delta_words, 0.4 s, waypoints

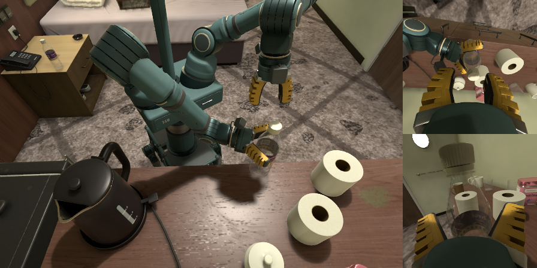R 198 535 375, 95 1 -32, -32 0 -95, 87. L 168 390 424, 7 98 -20, 100 -7 0, 51. Camera 1622, -2 78 62, 100 2 0

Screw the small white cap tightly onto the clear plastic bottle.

R left 20 down 2 away 7 tipaway 0 open 1 L left 7 up 7 away 20 tipnear 4 tipright 1 close 1
